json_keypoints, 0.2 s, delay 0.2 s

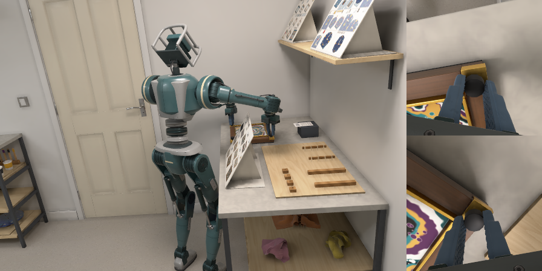R 465 -346 63, 0 0 -100, -15 -99 0, 23. L 581 23 60, 0 0 -100, 99 16 0, 24. Base. Camera -1311 -1219 770, 74 59 -33, 59 -80 -11
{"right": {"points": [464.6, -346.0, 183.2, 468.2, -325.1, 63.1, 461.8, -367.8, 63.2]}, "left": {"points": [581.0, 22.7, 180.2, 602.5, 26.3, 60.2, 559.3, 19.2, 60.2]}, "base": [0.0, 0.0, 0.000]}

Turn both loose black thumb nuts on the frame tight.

{"right": {"points": [464.9, -347.1, 182.2, 480.0, -339.5, 62.3, 450.0, -353.5, 62.2]}, "left": {"points": [581.0, 22.7, 180.4, 592.3, 10.6, 60.4, 569.6, 35.0, 60.4]}}
